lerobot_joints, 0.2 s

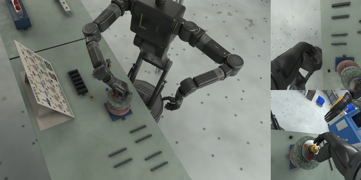R joints 80 7 -78 59 110 -78 -67, 483 65 1041, -1 0 -100, -42 91 0, 40, tips 15 19 125, 24 74 125, 7 74 125, -10 40 66, -21 39 60. L joints 88 78 -92 111 96 -78 125, 393 320 1047, 8 -75 -66, 1 -66 75, 40, tips 15 -19 124, 21 -74 125, 4 -75 125, -12 -75 122, -28 -77 109. Torso joints 393. Base. Camera 1213 455 2294, -53 -21 -82, -52 85 11
{"right_j1.pos": 80.1, "right_j2.pos": 7.4, "right_j3.pos": -78.5, "right_j4.pos": 59.3, "right_j5.pos": 110.4, "right_j6.pos": -78.2, "right_j7.pos": -67.1, "right_grip.pos": 41, "right_thumb_x.pos": 15.4, "right_thumb_y.pos": 19.2, "right_thumb_z.pos": 124.7, "right_index_x.pos": 23.7, "right_index_y.pos": 74.1, "right_index_z.pos": 125.5, "right_middle_x.pos": 6.7, "right_middle_y.pos": 73.7, "right_middle_z.pos": 125.5, "right_ring_x.pos": -9.9, "right_ring_y.pos": 40.2, "right_ring_z.pos": 65.9, "right_little_x.pos": -21.2, "right_little_y.pos": 39.3, "right_little_z.pos": 59.8, "left_j1.pos": 88.2, "left_j2.pos": 78.5, "left_j3.pos": -91.7, "left_j4.pos": 111.0, "left_j5.pos": 96.5, "left_j6.pos": -77.6, "left_j7.pos": 125.0, "left_grip.pos": 42, "left_thumb_x.pos": 15.0, "left_thumb_y.pos": -19.2, "left_thumb_z.pos": 124.3, "left_index_x.pos": 21.1, "left_index_y.pos": -74.4, "left_index_z.pos": 125.4, "left_middle_x.pos": 4.0, "left_middle_y.pos": -74.7, "left_middle_z.pos": 125.4, "left_ring_x.pos": -12.0, "left_ring_y.pos": -74.7, "left_ring_z.pos": 121.8, "left_little_x.pos": -27.8, "left_little_y.pos": -77.2, "left_little_z.pos": 109.5, "t1.pos": 393.3, "forward.pos": 0.0, "left.pos": 0.0, "turn_left.pos": 0.0}

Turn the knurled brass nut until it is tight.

{"right_j1.pos": 80.8, "right_j2.pos": 1.3, "right_j3.pos": -77.5, "right_j4.pos": 48.1, "right_j5.pos": 112.3, "right_j6.pos": -88.7, "right_j7.pos": -83.2, "right_grip.pos": 41, "right_thumb_x.pos": 15.1, "right_thumb_y.pos": 19.8, "right_thumb_z.pos": 124.7, "right_index_x.pos": 23.7, "right_index_y.pos": 74.2, "right_index_z.pos": 125.5, "right_middle_x.pos": 6.8, "right_middle_y.pos": 73.4, "right_middle_z.pos": 125.4, "right_ring_x.pos": -10.1, "right_ring_y.pos": 39.7, "right_ring_z.pos": 65.6, "right_little_x.pos": -21.0, "right_little_y.pos": 39.4, "right_little_z.pos": 59.9, "left_j1.pos": 88.3, "left_j2.pos": 78.5, "left_j3.pos": -91.7, "left_j4.pos": 111.1, "left_j5.pos": 96.5, "left_j6.pos": -77.7, "left_j7.pos": 125.2, "left_grip.pos": 42, "left_thumb_x.pos": 15.1, "left_thumb_y.pos": -19.1, "left_thumb_z.pos": 124.3, "left_index_x.pos": 21.0, "left_index_y.pos": -73.8, "left_index_z.pos": 125.3, "left_middle_x.pos": 4.0, "left_middle_y.pos": -74.8, "left_middle_z.pos": 125.4, "left_ring_x.pos": -12.0, "left_ring_y.pos": -74.5, "left_ring_z.pos": 121.7, "left_little_x.pos": -27.8, "left_little_y.pos": -77.4, "left_little_z.pos": 109.5, "t1.pos": 393.3, "forward.pos": 0.0, "left.pos": -0.1, "turn_left.pos": 0.0}
